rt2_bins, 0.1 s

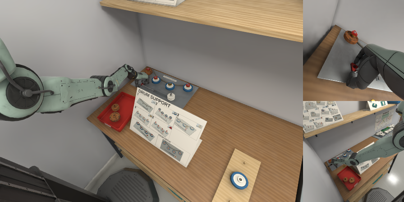R 731 294 6, 0 0 -100, 97 -25 0, 21, tips 22 29 128, 23 84 130, 8 52 89, -13 49 80. Base. Camera 123 -403 855, 45 47 -76, 62 -77 -10

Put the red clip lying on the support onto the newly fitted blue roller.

0 128 128 128 128 128 128 209 128 129 128 128 128 128 128 128 128 128 128 128 128 128 128
